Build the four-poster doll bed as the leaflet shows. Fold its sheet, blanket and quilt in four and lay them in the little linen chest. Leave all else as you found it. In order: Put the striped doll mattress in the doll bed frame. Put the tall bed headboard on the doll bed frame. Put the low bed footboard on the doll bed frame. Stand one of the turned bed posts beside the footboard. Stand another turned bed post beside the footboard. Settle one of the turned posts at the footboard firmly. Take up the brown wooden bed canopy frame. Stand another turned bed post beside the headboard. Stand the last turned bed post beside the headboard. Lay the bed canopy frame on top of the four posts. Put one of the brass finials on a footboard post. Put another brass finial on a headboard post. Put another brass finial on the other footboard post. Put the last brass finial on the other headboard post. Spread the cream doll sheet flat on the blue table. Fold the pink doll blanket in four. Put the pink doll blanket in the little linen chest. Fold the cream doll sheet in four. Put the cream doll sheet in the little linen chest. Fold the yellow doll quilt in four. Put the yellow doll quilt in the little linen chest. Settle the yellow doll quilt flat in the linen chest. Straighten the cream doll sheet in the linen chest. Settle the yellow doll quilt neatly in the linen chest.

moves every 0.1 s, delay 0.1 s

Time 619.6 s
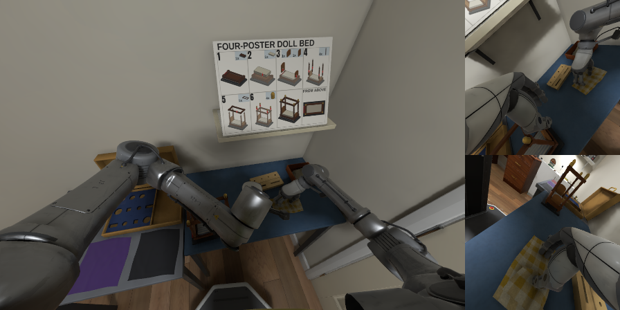C546 R570696351500600500401500485051t513520634i525588635m507587634r489544571e611626275 L519641320500600500486500401032t515473634i525425635m507425635r489457572e431586325 E496545

R496502498t499495500i501505501m500505501
Rt499493500i501505500m500505501
R496502497t500497500
Rt500497500i500504500m500505501
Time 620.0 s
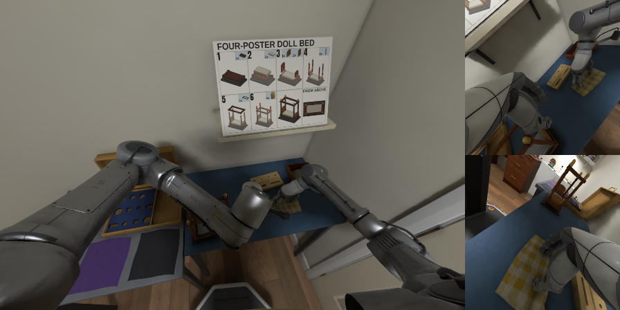C546 R569695351500600500401500485063t512513634i526593635m507591635r489544571e611626275 L519641320500600500486500401032t515473634i525425635m507425635r489457572e431586325 E496545

R496502498t500499500i500502500m500504501
R497502498t500497500i500503500m500506501
R496502498
Ri500501500m500504501
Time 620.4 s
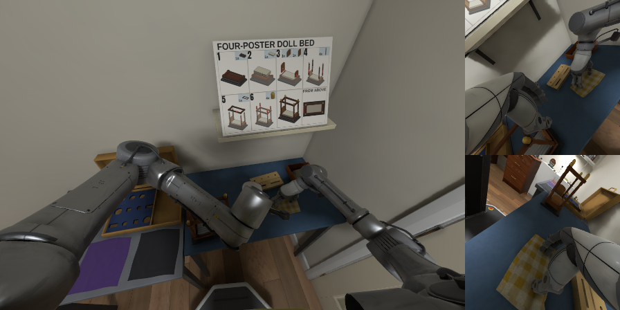C546 R568695350500600501401500485068t512511634i526596635m507594635r489544571e611627275 L519641320500600500486500401032t515473634i525425635m507425635r489457572e431586325 E496545

Ri500499500
Rt500502500i499500500m500501500
Rt500507500i500497500m500497500r500500498
R499501498t501512499i500494500m500495500r500500497
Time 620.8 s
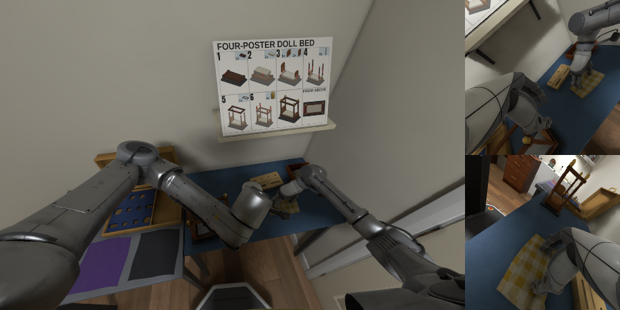C546 R568696350500600501401500485066t512512634i525596635m507594635r489544571e611627275 L519641320500600500486500401032t515473634i525425635m507425635r489457572e431586325 E496545

Rt500511499m500494500r500500497
Rt500506499i500495500m500495500r500500497
Rt500502500i500495500m500496500r500500497
Rt499499500i500496500r500500497
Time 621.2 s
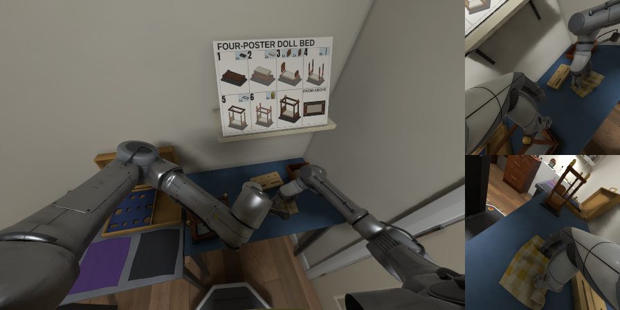C546 R567695350500600500401500485051t514522633i526590635m507588635r489544567e611627275 L519641320500600500486500401032t515473634i525425635m507425635r489457572e432586325 E496545

Rr500501498
Rm500498500
Rm500499500r500501501
R501501499t499497501i500500501m500501501r500500502
R502501499t499496501i500498501m500501501r500499504
R503502499t499492500i500501500m500504500r500499505
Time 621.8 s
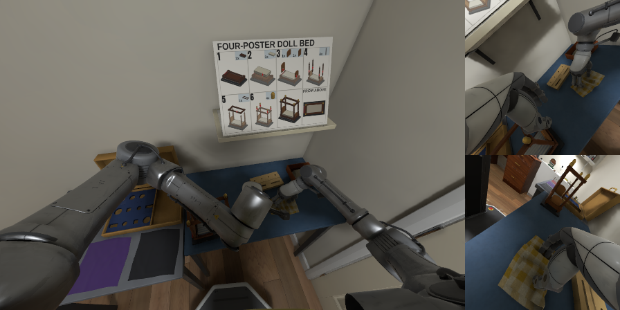C546 R568695350500600500401500485054t513518634i526590636m507587635r489544567e611627275 L519641320500600500486500401032t515473634i525425635m507425635r489457572e432586325 E496545

R503502499t498490500i500505500m500507500r500499504
Rt498489500i500508500m500511500
Ri500507499m500510500
Ri500506499m500508500
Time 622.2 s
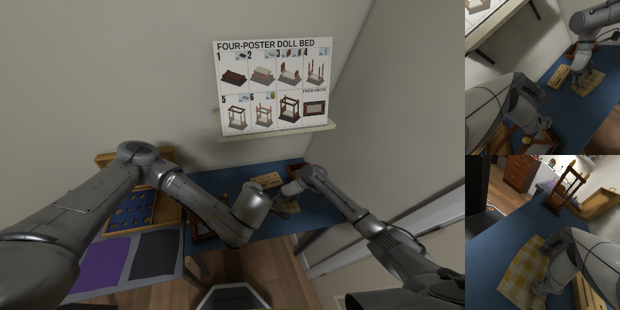C546 R569695350500600500401500485074t511506634i526597635m507597635r489543571e611626275 L519641320500600500486500401032t515473634i525425635m507425635r489457572e431586325 E496545

hold
Ri500500501m500503501
Ri500498501
hold
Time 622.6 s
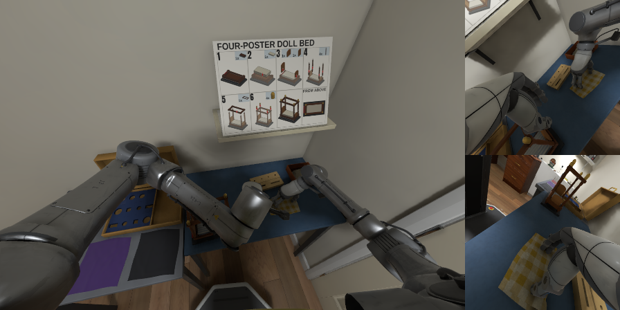C546 R569695350500600500401500485077t511505634i526599636m507599635r489543571e611627275 L519641320500600500486500401032t515473634i525425635m507425635r489457572e431586325 E496545

Rt500506500i500496500m500497501
R499499499500500500500t500512500i500493500m500494500r500500497
Rt501518499i499490500m500491500
R500498499500500499500t500511499m500492500r500500497
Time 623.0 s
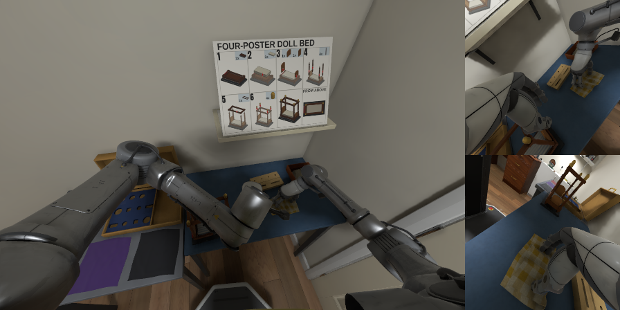C546 R569695350500600500401500485060t513516634i525591636m507593635r489543569e611627275 L519641320500600500486500401032t515473634i525425635m507425635r489457572e431586324 E496545

R499497499t500506500i500494500m500493500r500500497
R499496499t499502500i500495500m500494500r500500497
R498495499500500499500t498490500i501503500m500501500r500500504
R498495499t499493500i501501500m500500501
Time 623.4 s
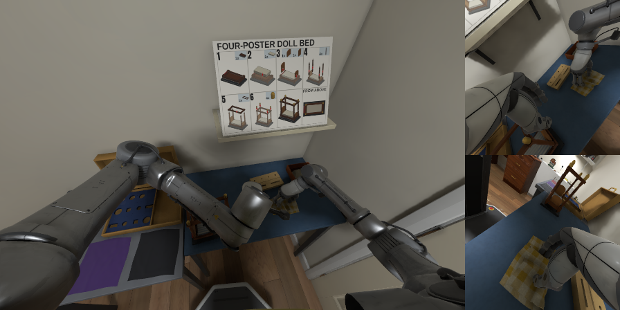C546 R569694350501600500401501485050t514520634i525586636m507586635r489543567e612626275 L519641320500600500486500401032t515473634i525425635m507425635r489457572e431586324 E496545

R497496499t499492500i500504500m500503500
R496496498500499501500t500498500i500500499m500501500
R496497498t500497500i500502500m500502500
R496498498500500501500t500500501i500499500m500499500
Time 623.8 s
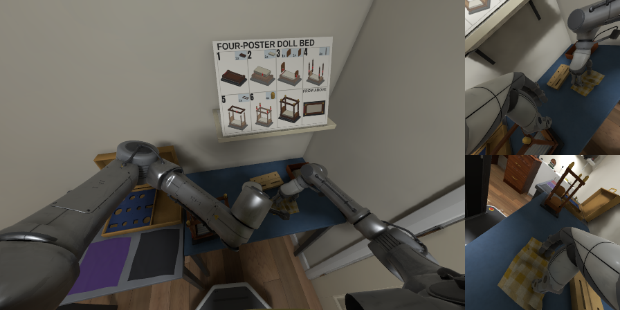C546 R567693350500600500401500484060t512513634i526589635m507589635r489543571e612626275 L519641320500600500486500401032t515473634i525425635m507425635r489457572e431586324 E496545

R495500498t500501500m500499500
R495501498t500501500i500499500
R497502499
R498502499
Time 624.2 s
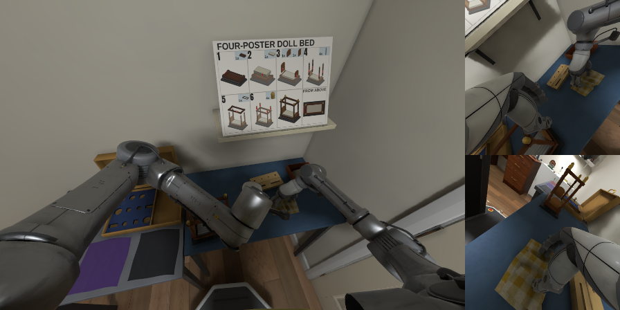C546 R566694350500600500401500485058t512514634i526588635m507588635r489543571e611627275 L519641320500600500486500401032t515473634i525425635m507425635r489457572e431586324 E496545

R499501499
R499500499500500500500
hold
hold
hold
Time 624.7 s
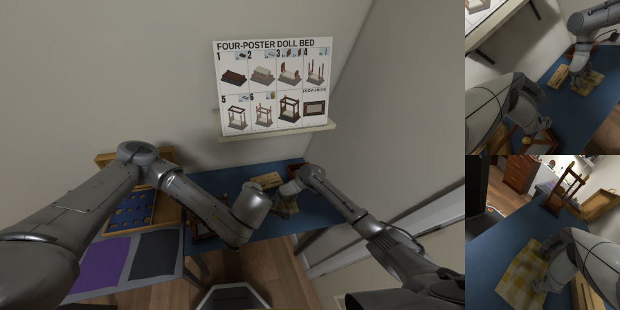C546 R566695350500600500401500485058t512514634i526588635m507588635r489543571e611627275 L519641320500600500486500401032t515473634i525425635m507425635r489457572e431586324 E496545

R500500499
R500502499500500501500
R499503499
R499503499
R499504498
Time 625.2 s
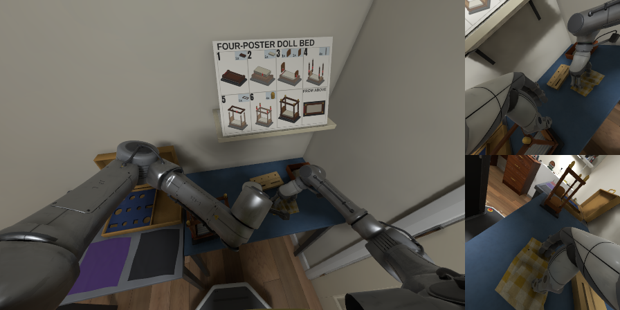C546 R566695350499600500401499485059t512513634i526588635m507588635r489543571e610627275 L519641320500600500486500401032t515473634i525425635m507425635r489457572e431586325 E496545

hold
R500503499m500501500
hold
hold
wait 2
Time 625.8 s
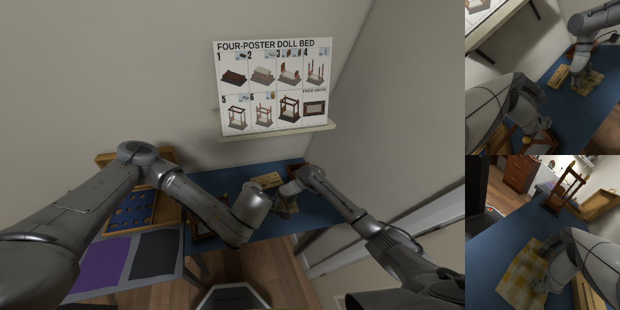C546 R566696350499600500401499485059t512513634i526588635m507588635r489543571e610627275 L519641320500600500486500401032t515473634i525425635m507425635r489457572e432586325 E496545

hold
hold
R499503498m500501501
R499503498500500499500
hold
hold
Rt500501500
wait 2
Ri500501500
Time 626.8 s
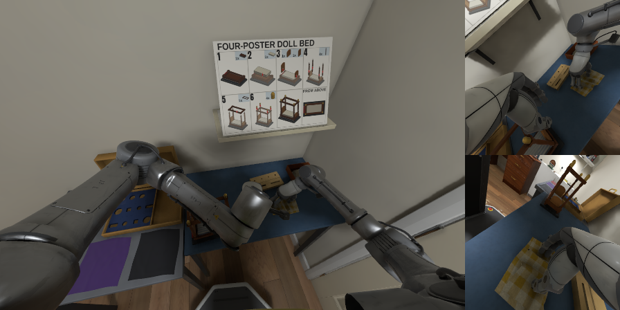C546 R566696350499600500401499485059t512513634i526588635m507588635r489543571e610627275 L519641320500600500486500401032t515473634i525425635m507425635r489457572e431586325 E496545

hold
Rm500502501
hold
Ri500499500m500500501
R501504499t500508500i500496500m500497500r500500499
R502503499t501517498i499492500m500493499r500500497
Rt502525496i499488499m500488498
R502503499t501522496i499488499m500488498r500500497
R503503499t500511498i500490499m500492499r500500497
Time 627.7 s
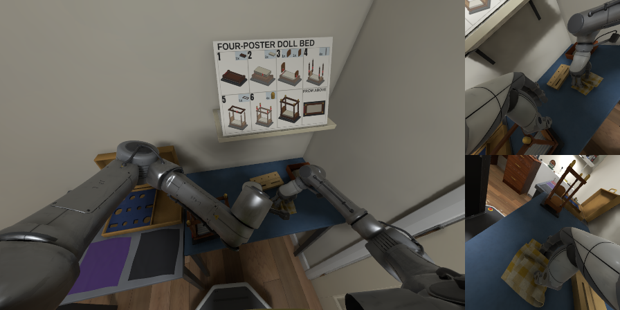C546 R567696350499600500401499484025t516536631i525578634m507576633r489543568e611627275 L519641320500600500486500401032t515473634i525425635m507425635r489457572e432586325 E496545

R503503499t499502500
R503503498t498493502i501500500m500502501r500500501
R503502498t497487503i501504501m500505502r500500504
R503503499t498486503i501505502m500505502r500500505
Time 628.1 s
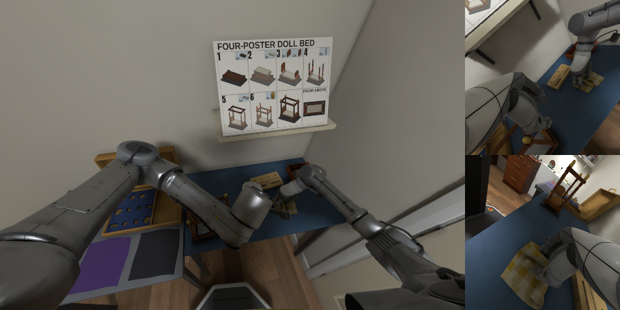C546 R568696350499600500401499485026t516533632i525575634m507575634r489543568e611627275 L519641320500600500486500401032t515473634i525425635m507425635r489457572e432586325 E496545

R502503499t498490502i500502502m500502502
R502504498t499492501i500501501
R503504498t500499500i500499500m500498500
R503504498t500506499i500498499
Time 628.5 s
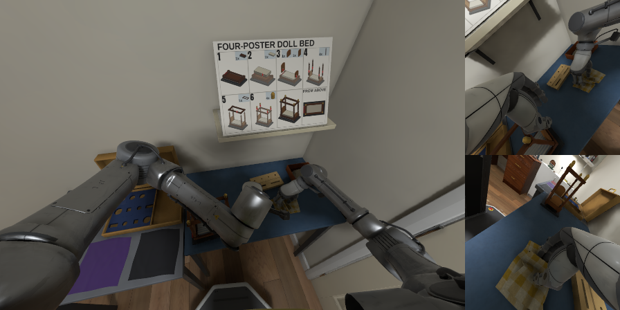C546 R569696351499600500401499485035t514525634i525577635m507576635r489543571e611626276 L519641320500600500486500401032t515473634i525425635m507425635r489457572e432586325 E496545

R503503498t501514498i500494499m500495499r500501497
Rt502520495i499491498m500492497r500500497
R500503498t501517495i499491498m500493497r500500497
Rt500506498i500495499m500496499r500500497
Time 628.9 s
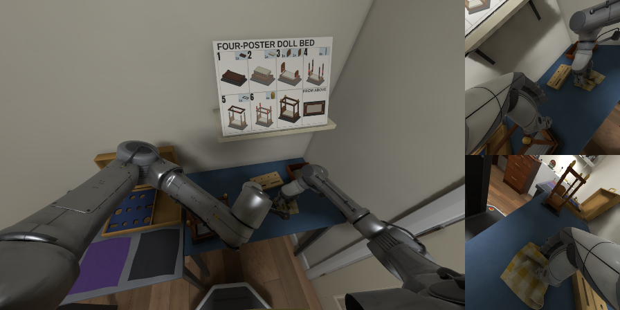C546 R569696350499600500401499485007t518544630i525567633m507568632r489544568e611626275 L519641320500600500486500401032t515473634i525425635m507425635r489457572e431586325 E496545

Rt498496502i500501501m500501501r500500497
Rt498493503m500502502r500500497
Rt498493503i501503502r500501497
R500502499
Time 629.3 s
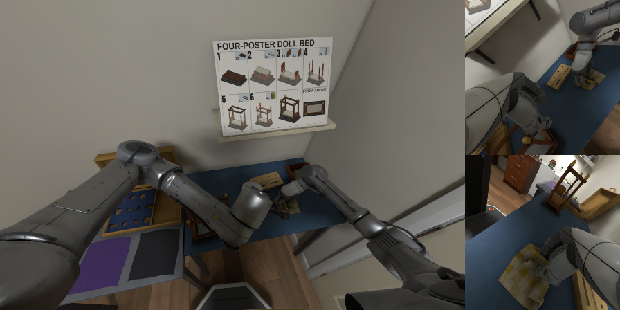C546 R569696350500600500401500485011t517540632i525566633m507568633r489544564e611626275 L519641320500600500486500401032t515473634i525425635m507425635r489457572e431586325 E496545

R499503499t499495502
Rm500501501r500500501
Rr500500503
Rt499496501i500503501m500501501
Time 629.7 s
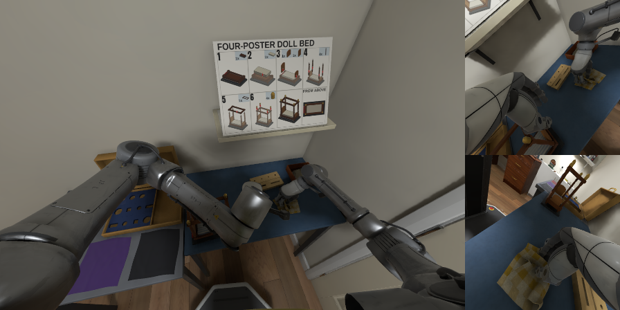C546 R569696351500600500401500485013t517538633i525566634m507569634r489545564e611626276 L519641320500600500486500401032t515473634i525425635m507425635r489457572e432586325 E496545

Rt499493501i500505501m500504501r500499503
Rt498489501i500509501m500506501r500499505
Rt498488501i501510501m500507501r500499505
Rt498489501i501509501m500507501
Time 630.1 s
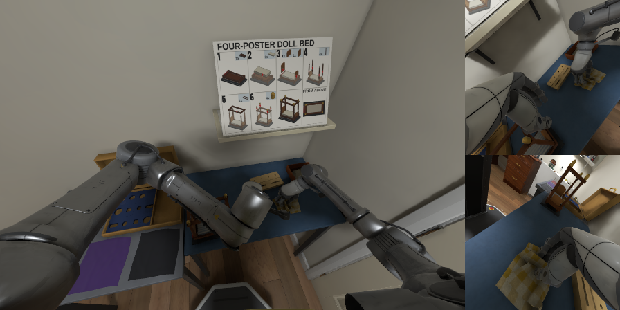C546 R569696351500600500401500485024t516532633i525572634m507573634r489543570e611626276 L519641320500600500486500401032t515473634i525425635m507425635r489457572e432586325 E496545

Rt498490501i501507501m500506501
R500504497t498491501i500507501m500506501
R500503497t498491501i500507501m500505501
R501503498t499492501m500505501
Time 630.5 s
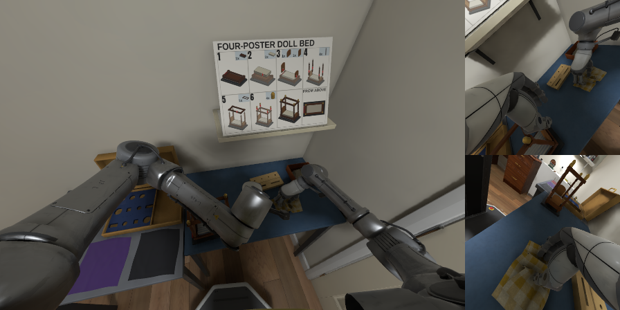C546 R569696351500600500401500485039t514523634i525578635m507578635r489543571e612626275 L519641320500600500486500401032t515473634i525425635m507425635r489457572e432586325 E496545

R501502498t499494501i501504501
Rt500502500i500502500m500501500
Rt501508499i500498500m500497500r500500498
Rt501509499i500497500r500500497
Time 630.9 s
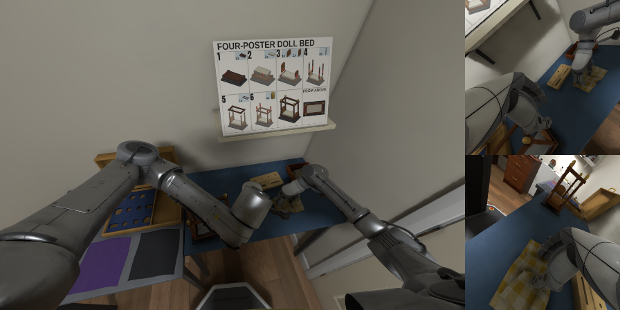C546 R570695351500600500401500485042t514522634i525580635m507580635r489543571e612626275 L519641320500600500486500401032t515473634i525425635m507425635r489457572e431586325 E496545

Rr500500497
Rt500503500m500498500r500500497
Rt500502500i500498500r500500497
Rt500501500r500501498
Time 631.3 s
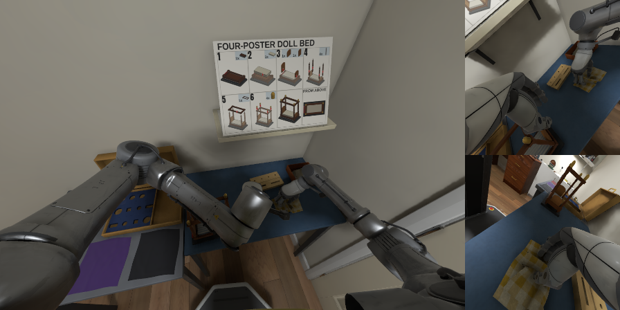C546 R570695351500600500401500485033t515528633i525578635m507577635r489543566e612626275 L519641320500600500486500401032t515473634i525425635m507425635r489457572e432586325 E496545

Rt499500500
R499499499r500501501
R500498499t500499500r500500502
R500496499
R500494498t500499500r500499502
R501492498
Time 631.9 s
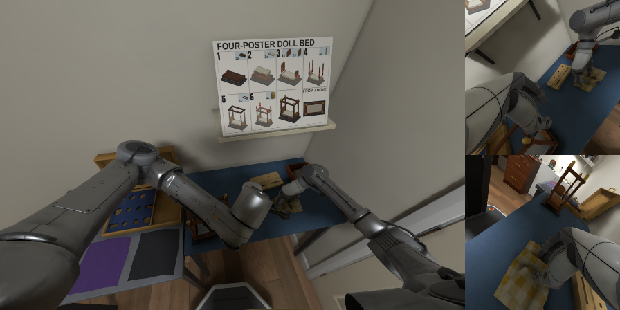C546 R570695350500600500401500485032t515528633i525577635m507576635r489544567e612626275 L519641320500600500486500401032t515473634i525425635m507425635r489457572e431586324 E496545

R503493499t499498500i500501500m500501500r500500502
R505495500t499496500i500502500m500502500r500500502
R507497501t499495500m500503500r500500503
R507499501
